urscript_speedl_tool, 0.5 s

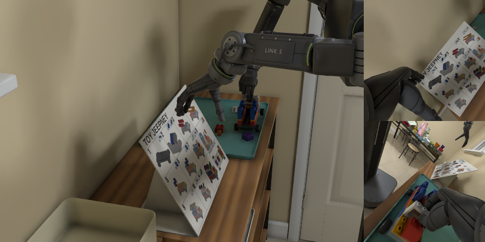R 260 689 1724, -1 100 -1, -32 -2 -95, 0, tips 11 32 102, 16 45 105, 7 45 104, -9 36 47, -18 35 43. L 44 451 1037, 0 100 0, 88 0 -48, 81, tips 13 10 103, 18 -89 104, 3 -90 105, -11 -90 102, -24 -88 86. Base. Camera 1570, 0 41 91, 100 1 0

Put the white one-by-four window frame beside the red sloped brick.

speedl(in_tool([-0.014, 0.004, -0.050, 0.00, -0.01, 0.25]), a=5) # right
rq_move(166) # right
set_thumb([0.003, -0.033, 0.003]) # right
set_index([0.002, 0.033, -0.001]) # right
set_middle([0.000, 0.027, 0.002]) # right
set_ring([0.001, -0.001, 0.006]) # right
set_little([-0.001, -0.004, 0.008]) # right
speedl(in_tool([0.000, 0.000, 0.000, 0.00, 0.00, 0.00]), a=5) # left
rq_move(0) # left
set_thumb([0.000, 0.000, 0.000]) # left
set_index([0.000, 0.000, 0.000]) # left
set_middle([0.000, 0.000, 0.000]) # left
set_ring([0.000, 0.000, 0.000]) # left
set_little([0.000, 0.000, 0.000]) # left
set_base([0.000, 0.000, 0.000])
